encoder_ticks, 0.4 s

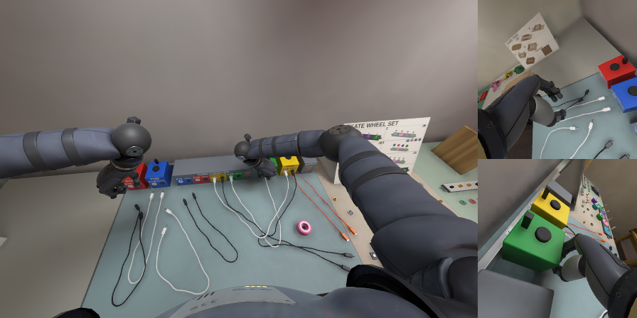R joints 78 16 -114 73 -109 95 -18, 542 -184 47, 4 -1 -100, -13 -99 0, 7, tips 11 38 123, 24 59 126, 7 61 127, -11 43 56, -22 42 51. L joints 99 51 -108 122 -100 114 -10, 421 299 244, 5 1 -100, 17 -99 0, 24, tips 15 -27 124, 23 -66 125, 6 -67 125, -10 -40 66, -21 -39 60. Torso joints 773. Base. Head -7 50. Camera 128 -9 680, 64 -8 -77, -12 -99 0
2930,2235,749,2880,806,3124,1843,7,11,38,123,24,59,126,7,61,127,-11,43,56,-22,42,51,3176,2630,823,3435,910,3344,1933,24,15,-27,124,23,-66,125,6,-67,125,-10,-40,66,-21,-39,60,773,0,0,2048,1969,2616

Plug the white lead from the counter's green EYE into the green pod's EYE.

2927,2225,749,2859,807,3124,1830,9,11,37,123,24,61,126,7,63,127,-10,43,56,-22,42,50,3176,2630,823,3433,909,3344,1930,25,15,-27,124,24,-67,125,6,-67,125,-10,-40,66,-21,-38,60,774,0,0,2047,1969,2616
